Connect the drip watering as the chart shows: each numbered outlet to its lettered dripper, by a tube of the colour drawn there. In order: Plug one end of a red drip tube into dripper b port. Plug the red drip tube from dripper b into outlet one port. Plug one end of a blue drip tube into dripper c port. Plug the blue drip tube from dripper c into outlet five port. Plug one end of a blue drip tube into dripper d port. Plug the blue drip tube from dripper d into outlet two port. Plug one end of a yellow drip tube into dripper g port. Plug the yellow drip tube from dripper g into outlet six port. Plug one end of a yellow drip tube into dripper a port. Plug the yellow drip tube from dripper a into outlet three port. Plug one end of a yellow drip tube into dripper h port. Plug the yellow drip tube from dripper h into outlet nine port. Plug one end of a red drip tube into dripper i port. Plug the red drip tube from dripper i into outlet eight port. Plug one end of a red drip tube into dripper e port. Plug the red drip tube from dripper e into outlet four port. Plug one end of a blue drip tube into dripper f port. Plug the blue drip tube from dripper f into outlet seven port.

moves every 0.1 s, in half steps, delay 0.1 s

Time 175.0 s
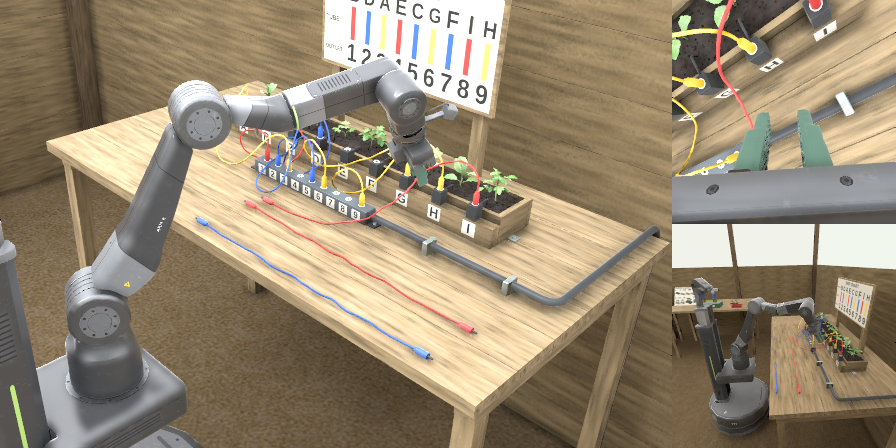C530 R547678611519591536528530409024e444630572

R388510539500544563500
R388506539500542563500
R387508541500542563500
R385508543501542561500
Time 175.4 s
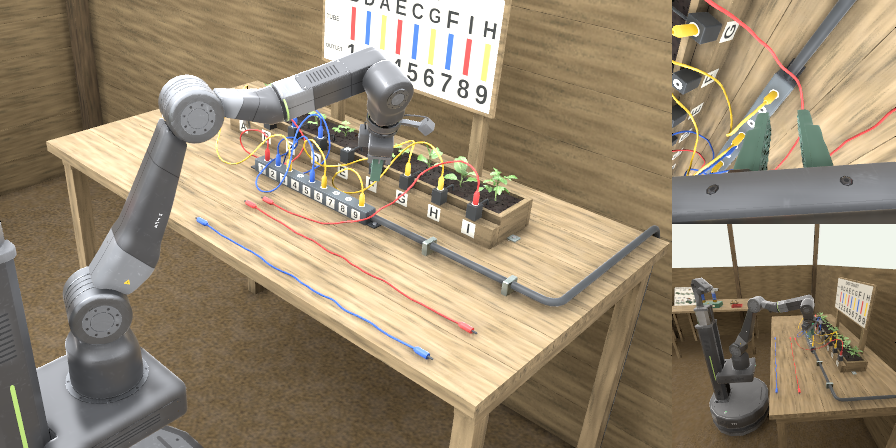C530 R524680619488593535483533407024e440628574

R385506543501542561500
R387510543499540558500
R393524545500538554500
R400538541500534548500
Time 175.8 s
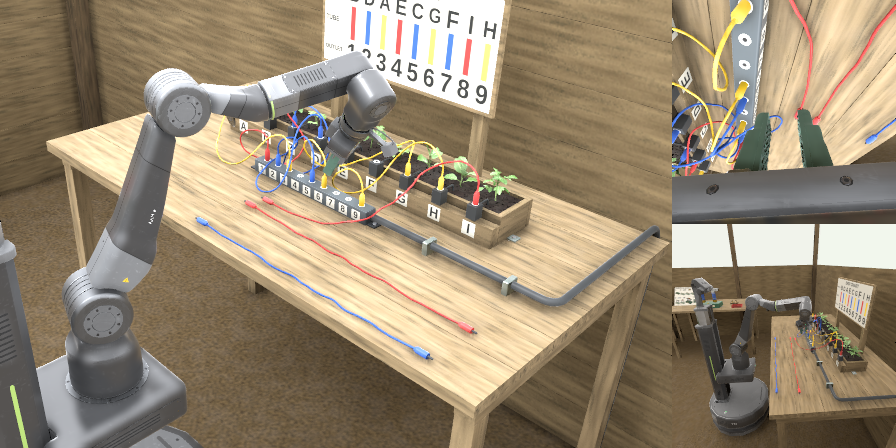C530 R500683628463583542446517418024e434625573

R410552536501528540500
R424560531501522532500
R441564524502514521500
R457554516500510513500
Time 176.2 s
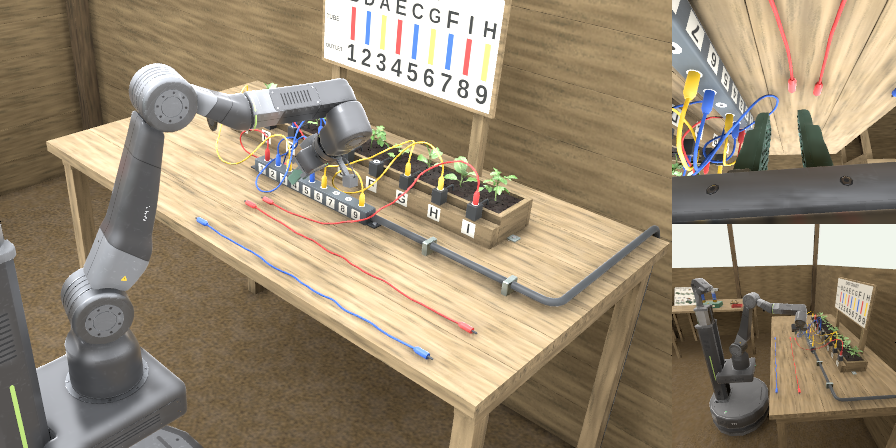C530 R484695635452573549431503428024e429623573

R470538510500506508500
R482522505
hold
hold
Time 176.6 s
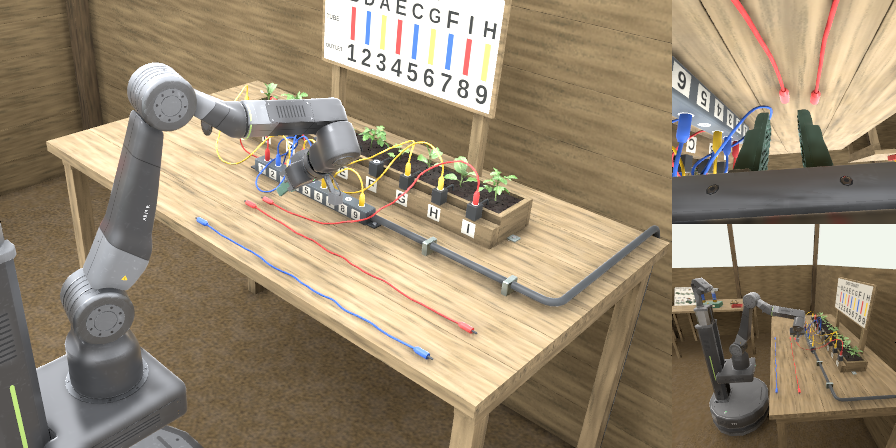C530 R480701636450571550429500430024e429623573

R500498500
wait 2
R493504504
R486510512
R476518524
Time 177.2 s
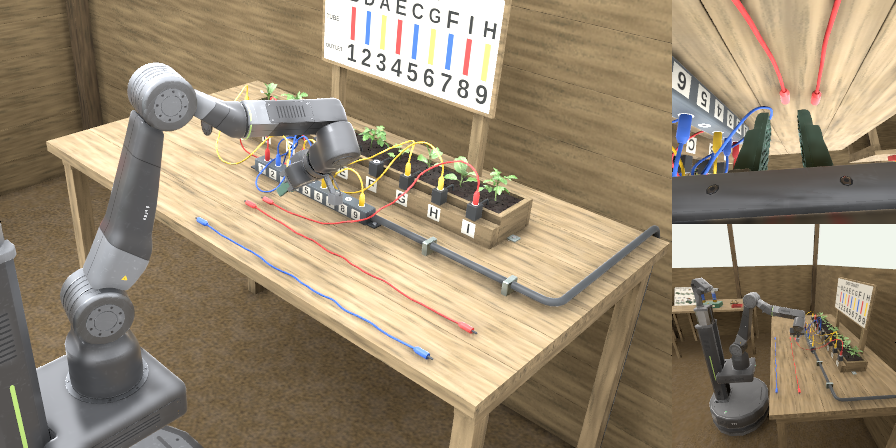C530 R480702637451571550429500430024e429623574

R468524530
R465530533
R467532532
R476532524
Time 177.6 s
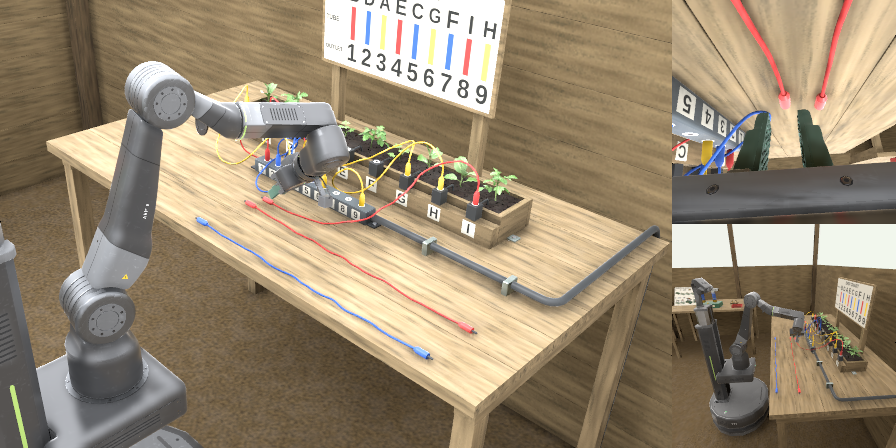C530 R473708644450571550429500430024e427624577

R483526516
R489518507
R493510504
hold
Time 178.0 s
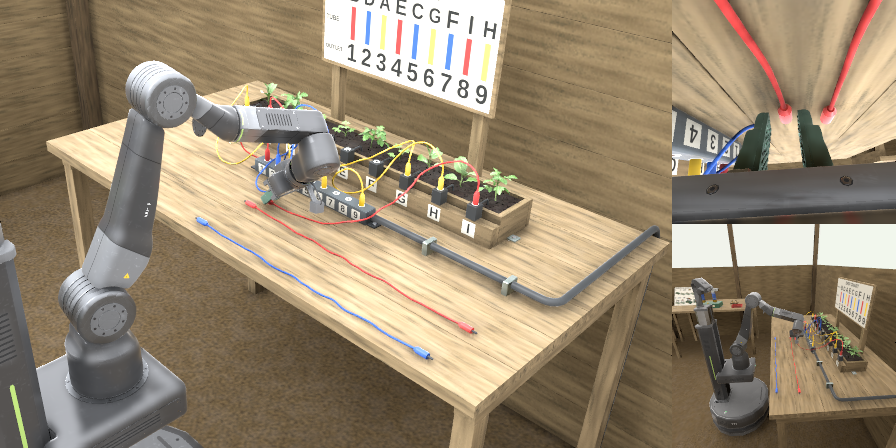C530 R470713647451571550429500430024e428624578

R498500499
R500498500500500500477
hold
hold
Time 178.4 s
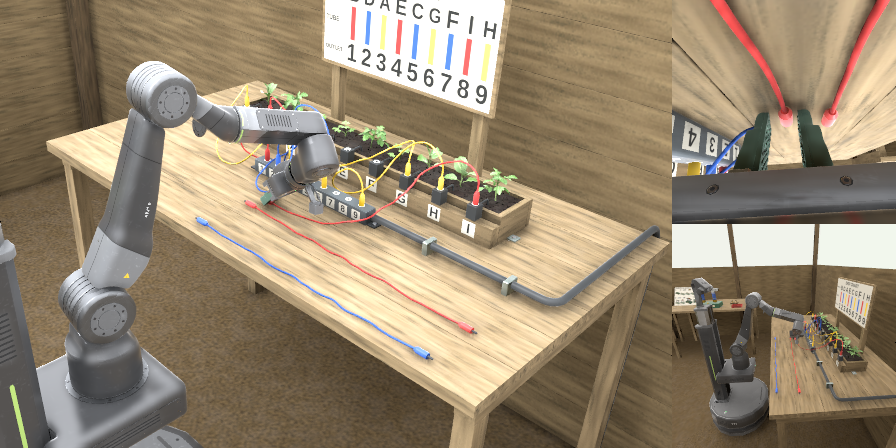C530 R470713647451571550429500430022e428624578

hold
R499500498
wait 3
R499490498501498498500
R501480498499496496500
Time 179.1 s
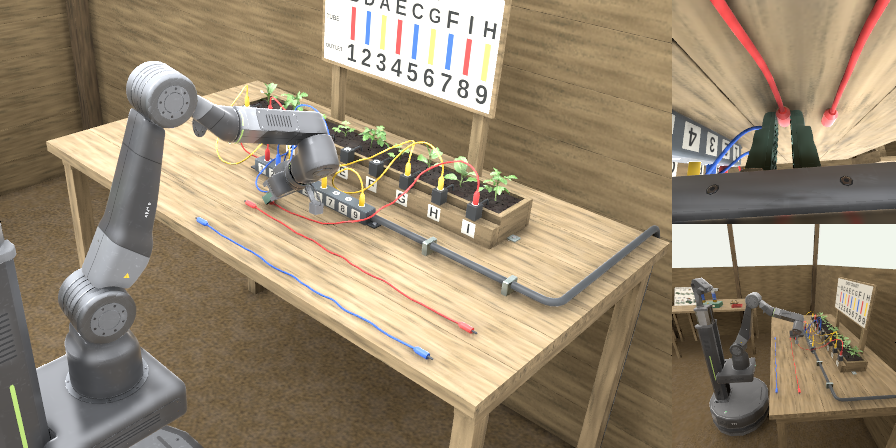C530 R470713647450571550429500430011e428624578

R507464496500492487500
R514454496500486479500
R523442494500478471500
R530436492501472463500
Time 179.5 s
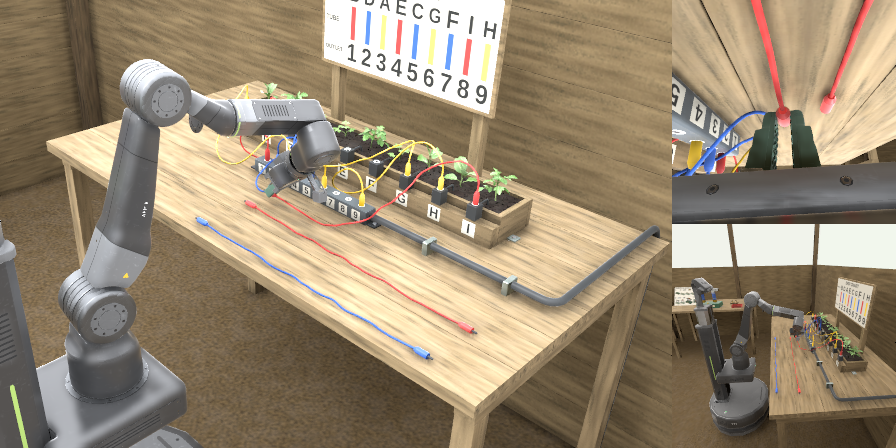C530 R473705646455576546435508424011e424622576

R536432490501466454500
R541434487501462448500
R547436489500460444500
R549438490501460442500
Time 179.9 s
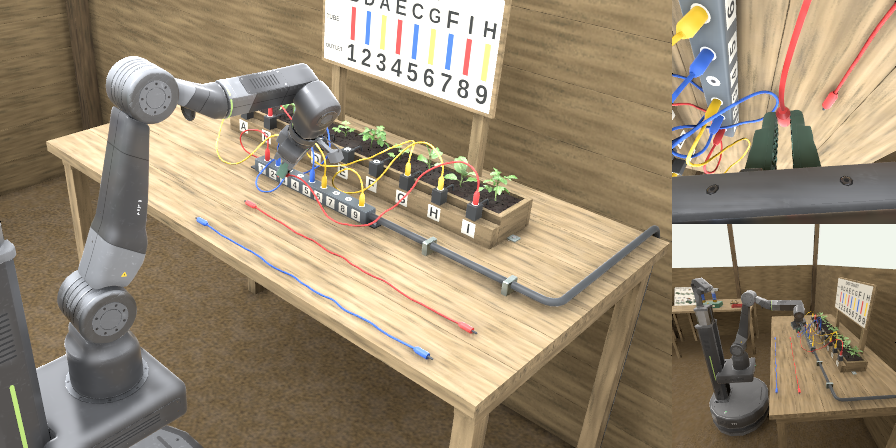C530 R481691644473589537463526411011e418620574

R551446490501460442500
R553456489501460442500
R557466490499460441500
R562474489498460443500
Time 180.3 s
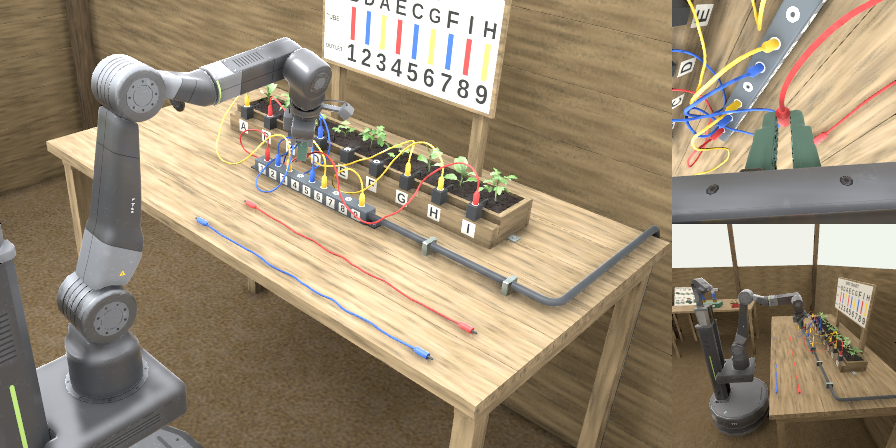C530 R493681642502594534505534406011e413619571

R564480490500458444500
R564486488501458442500
R562490489500460444500
R557498490501464448500
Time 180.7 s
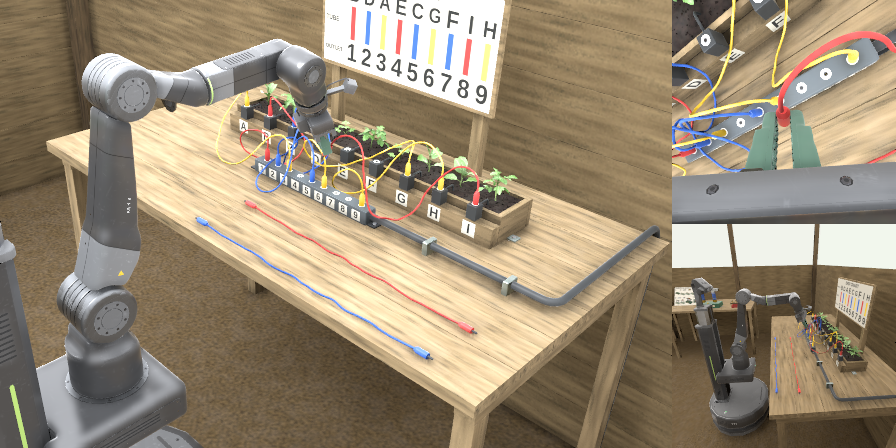C530 R506677640529588539546523414011e411618568

R548516492501470454500
R536532492501474463500
R521550492502480473500
R511564493501486482500
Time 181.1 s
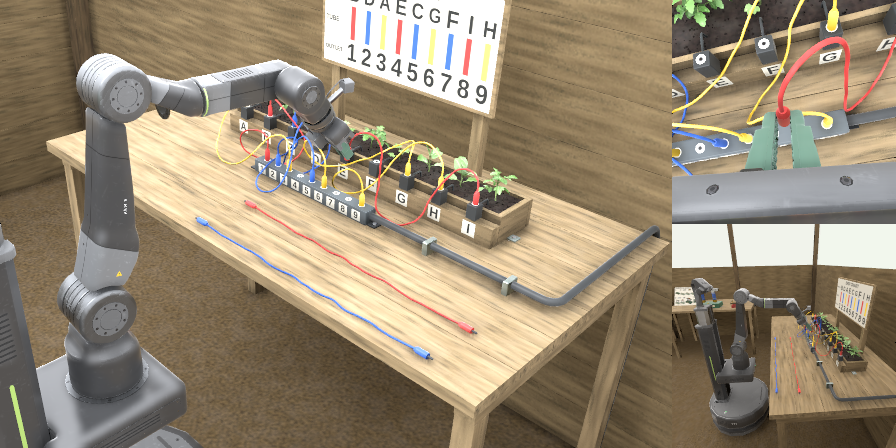C530 R516681639545576547568506427011e411618567

R504566495502494488500
R497560495500496494500
R495546496499498496500
R497530497
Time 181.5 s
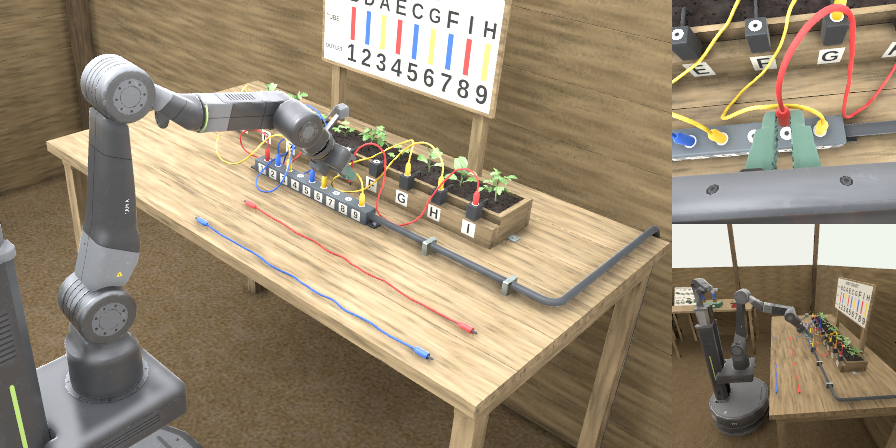C530 R517694638548572550572500431011e412618568

R498514499
hold
hold
hold
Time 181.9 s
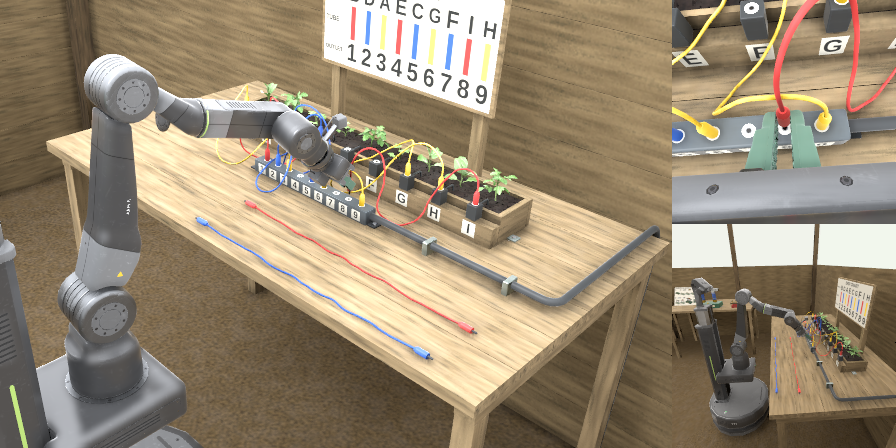C530 R516697638548572550572500431011e413618568

hold
R499500498
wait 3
R498506499
R498512499
R498516499
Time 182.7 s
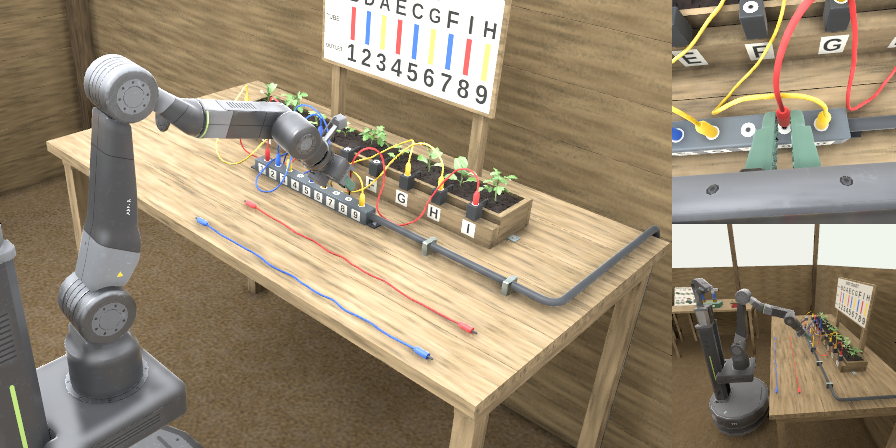C530 R516698638548572550572500431011e413618568

R498514499
R500514500
R500514500
R500518500
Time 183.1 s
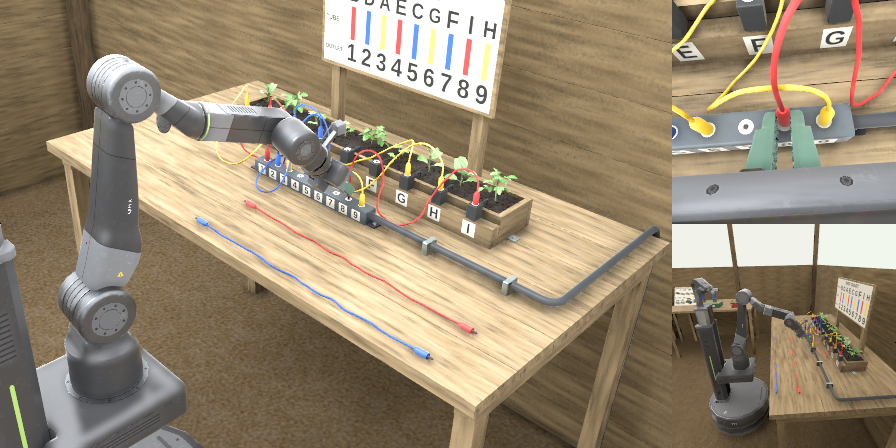C530 R516701638549572550572500431011e414619569

R500522500
R500524500
R500526500
R500522500
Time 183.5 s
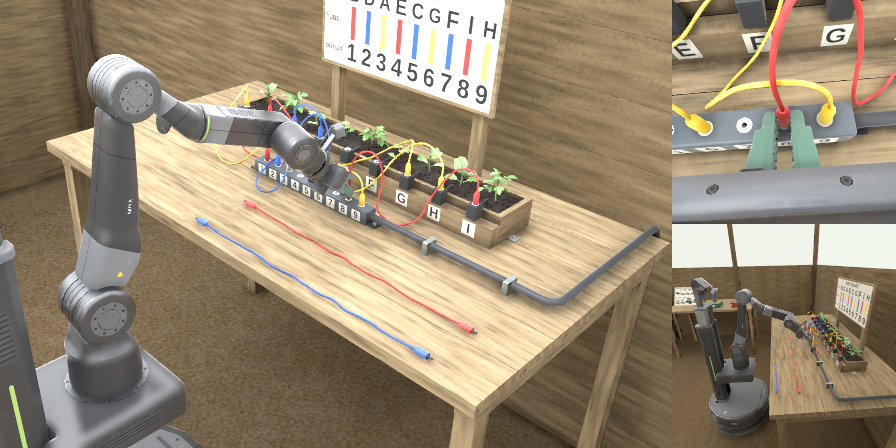C530 R516703638550570551572500431011e415619570

R500518500
R500508500
R500498500
hold
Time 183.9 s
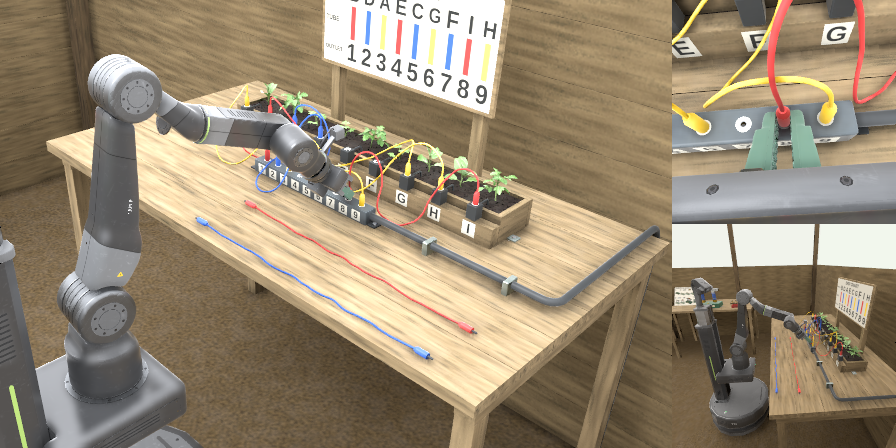C530 R516703638549571551572500431011e414619569

hold
hold
R501496498500500500513
hold
hold
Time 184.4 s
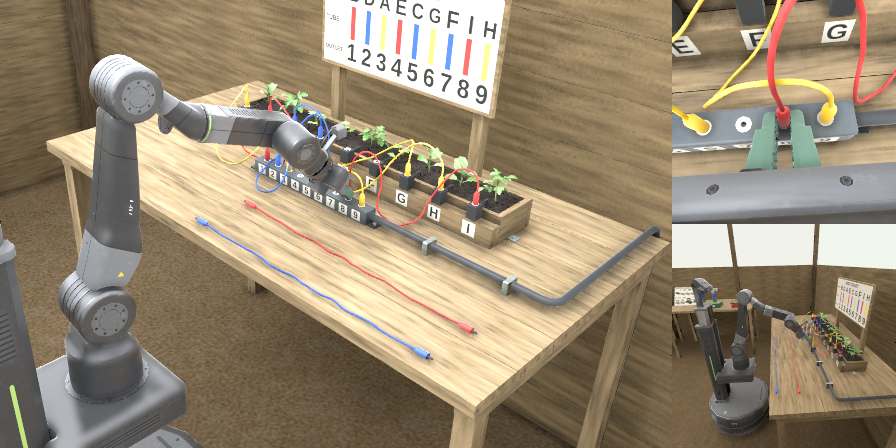C530 R516703638548572550572500431011e415619570

hold
R498500499
hold
R495496496
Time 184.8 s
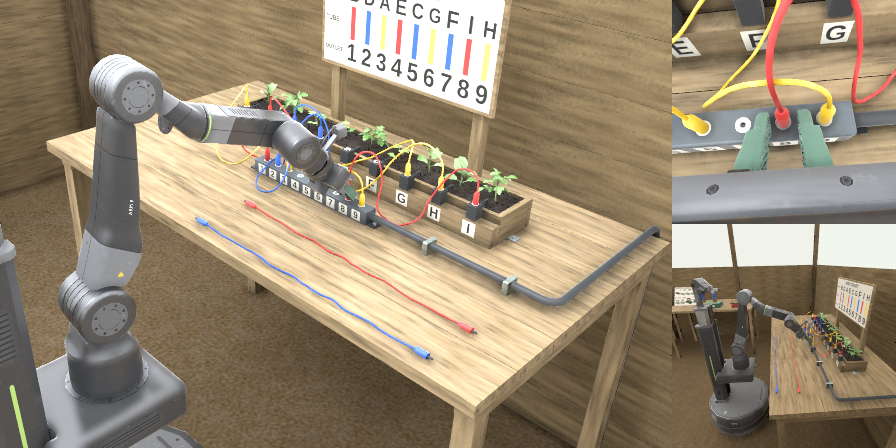C530 R516703638548572550572500431024e415619570

R492490493
R486478485
R476466476501502502500
R466452467502506509500
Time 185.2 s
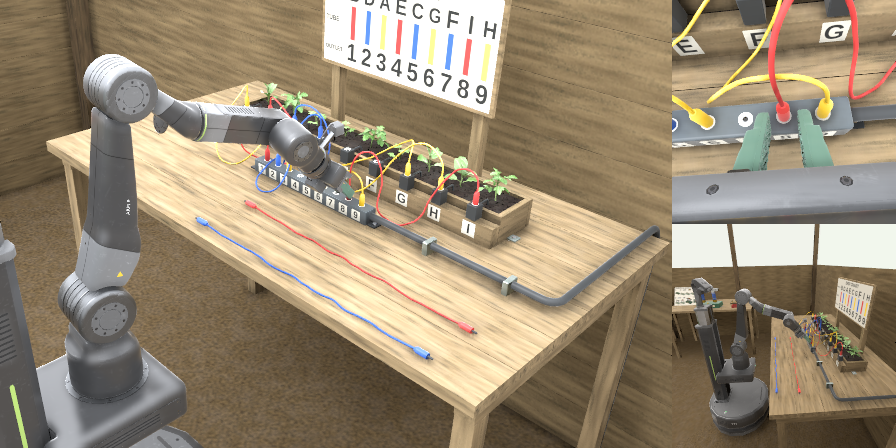C530 R514699635548572550572501430024e410618566

R459446463500510515500
R457444464499516523500
R457450468500524534500
R461460478499532544500
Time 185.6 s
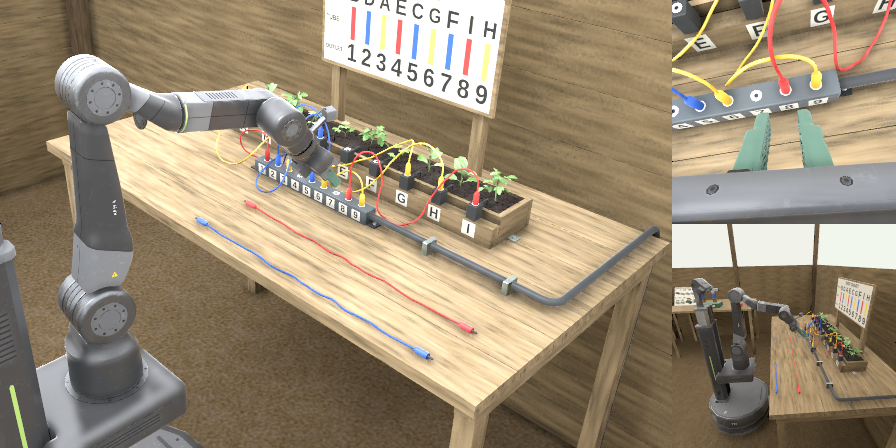C530 R505688627541579545562512422024e402616559

R464470487499536552500
R468478497497540558500
R468484501499542560500
R470488503499542560500
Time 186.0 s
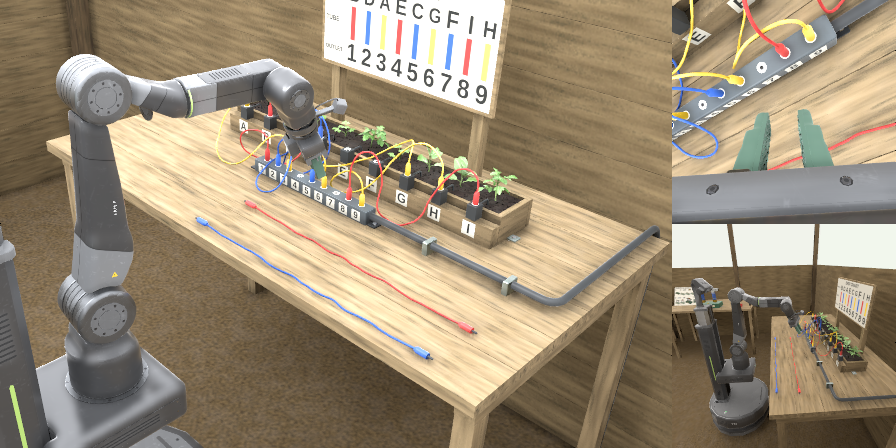C530 R498682626518592535529530409024e405616562

R470490503501542561500
R469492505501544561500
R467496505501544561500
R469500505499542560500
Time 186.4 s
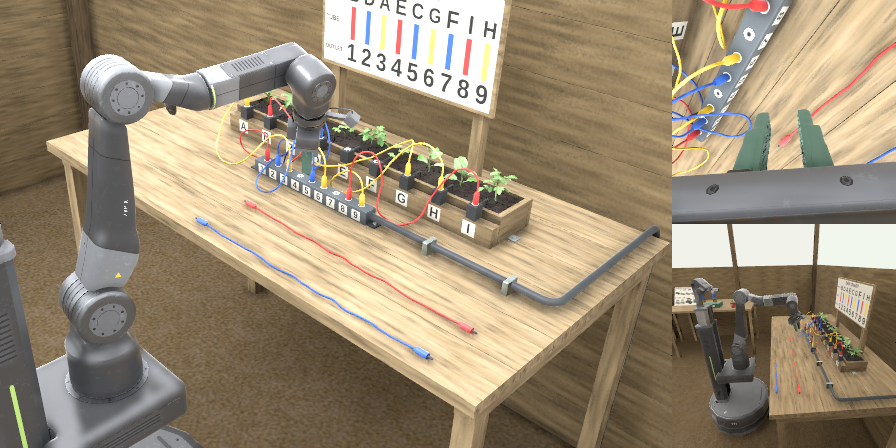C530 R491680626489593534484533407024e414618567

R469502507501542561500
R466510509499540558500
R462522509500536554500
R457538510501532546500
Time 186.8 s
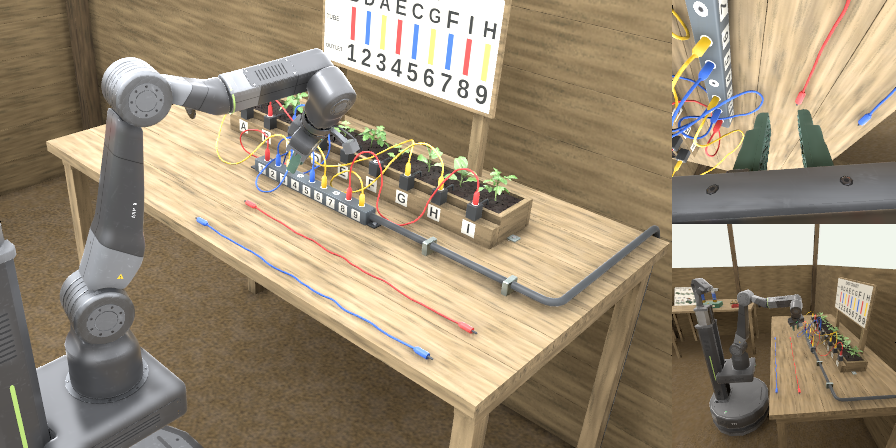C530 R484683628462583541447517417024e421620569

R453552511501528540500
R453558511499522531500
R457562510500516521500
R462554507500510513500
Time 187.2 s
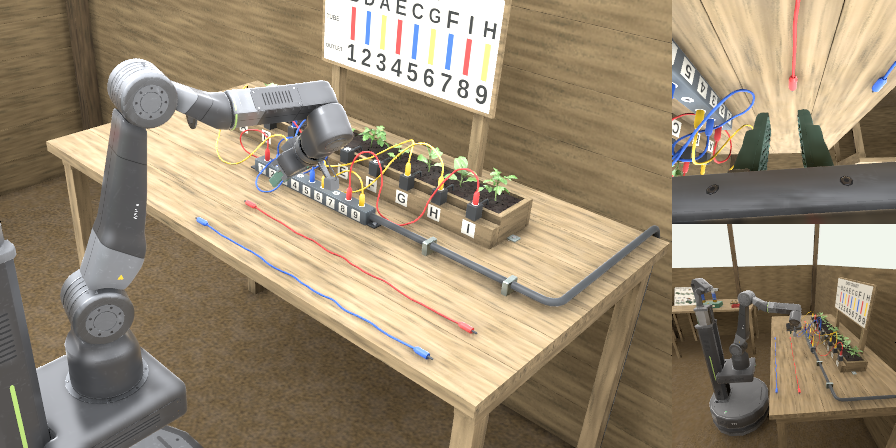C530 R475695631451572549431503427024e422620569

R474540505500504506500
R485522502499502502500
R494508500
R496500499500500500500
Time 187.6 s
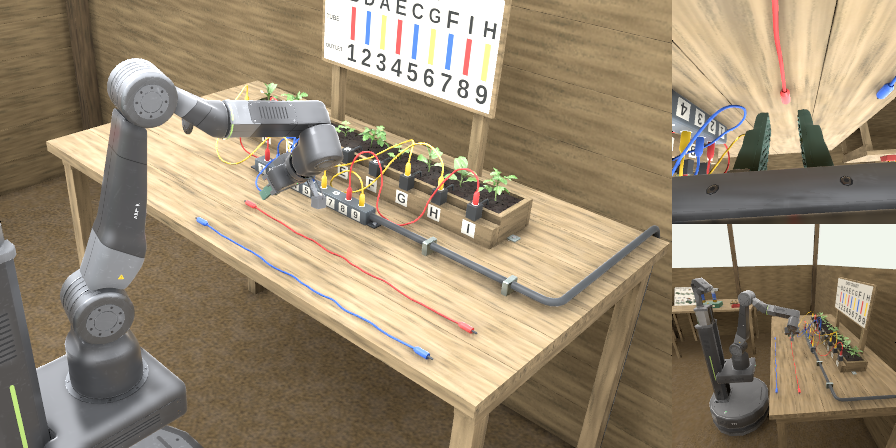C530 R471701631450571550429500429024e421620569

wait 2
R494504505
R486510512
R476518524
R468524530
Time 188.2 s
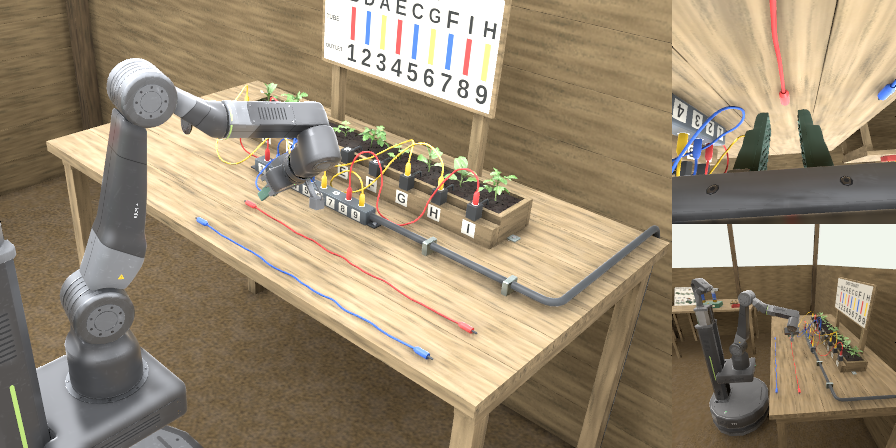C530 R469703633450571550430500429024e421620570

R465532533
R467534532
R476532524
R483524516500502500500
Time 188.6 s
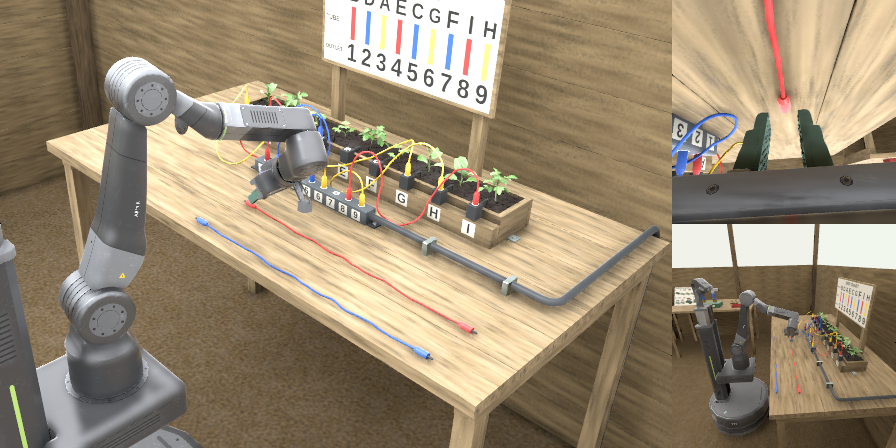C530 R462710640450571550430500429024e420621573

R489516509
R494510505
hold
hold
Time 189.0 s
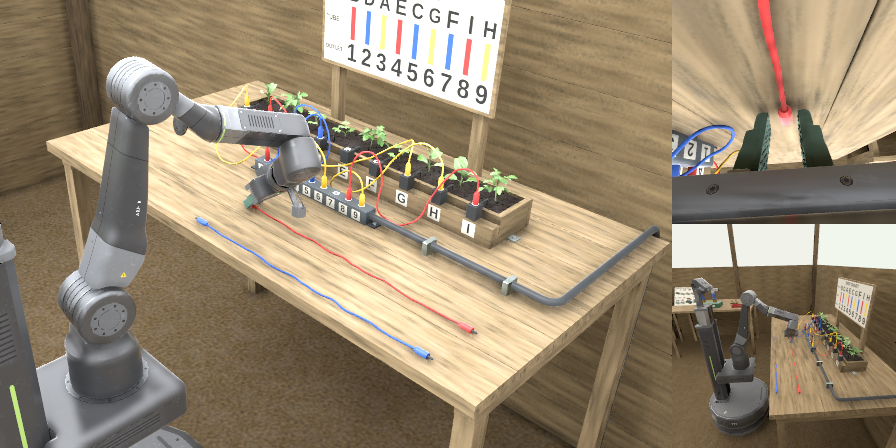C530 R461713642450571550429500429024e421621574

R499498498500500500476
hold
R498500499
hold
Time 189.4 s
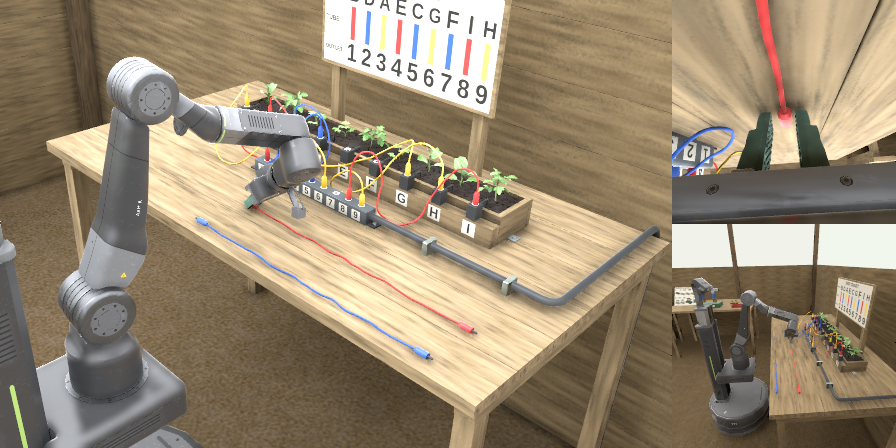C530 R461713642450571550429500430011e421621574

hold
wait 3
R500490500501498498500
R504478501502496494500
R509464505502492488500
